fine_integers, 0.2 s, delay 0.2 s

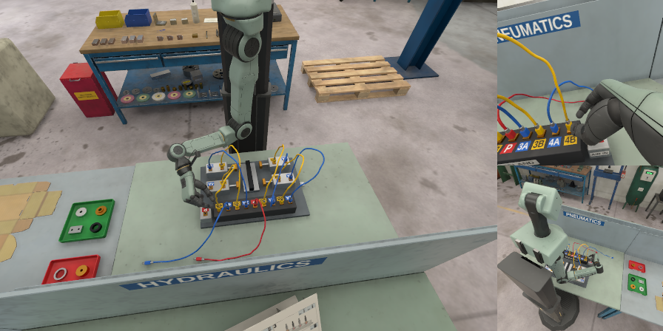R 475 -128 131, 15 70 -70, 99 -16 5, 5, tips 22 41 147, 21 75 150, 8 55 76, -14 51 68. Base. Camera 973 75 1033, -62 -4 -79, -5 100 -1
47537,-12809,13080,-19100,-16559,-8514,509,2222,4077,14747,2143,7541,15017,840,5451,7632,-1351,5123,6835,0,0,0

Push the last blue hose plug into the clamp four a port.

47998,-15636,22435,-20476,-18341,-6118,3149,1982,2043,14825,1952,9220,14991,743,5394,8582,-1349,4874,7824,4,1,1
